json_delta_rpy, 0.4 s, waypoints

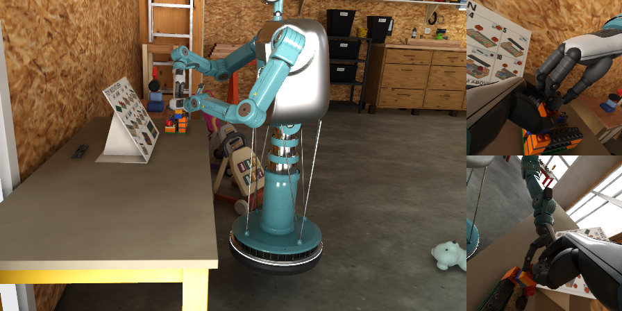R 492 -109 887, 3 0 -100, 5 100 0, 24, tips 15 29 124, 21 67 125, 4 68 125. L 497 -105 845, -4 -91 -41, -100 5 -1, 26, tips 17 -28 124, 21 -68 125, 5 -69 124. Base. Camera 442 1774 1223, -11 -95 -31, -99 10 5

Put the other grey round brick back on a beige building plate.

{"right": {"position": {"x": 1.1, "y": -0.3, "z": 5.9}, "grip": 0.09, "thumb": {"thumb_x": 2.1, "thumb_y": 20.0, "thumb_z": -6.0}, "index": {"index_x": -1.0, "index_y": -14.0, "index_z": -4.0}, "middle": {"middle_x": 1.1, "middle_y": -4.9, "middle_z": -2.0}}, "left": {"position": {"x": -1.1, "y": -0.5, "z": -7.2}, "rotation": {"roll": 0.6, "pitch": 0.5, "yaw": 0.0}, "grip": 0.12, "thumb": {"thumb_x": -0.9, "thumb_y": -22.6, "thumb_z": -7.8}, "index": {"index_x": -1.0, "index_y": 16.3, "index_z": -5.0}, "middle": {"middle_x": 0.1, "middle_y": 7.1, "middle_z": -2.6}}, "base": {"forward": 0.2, "left": 0.1, "turn_left": 0.0}}
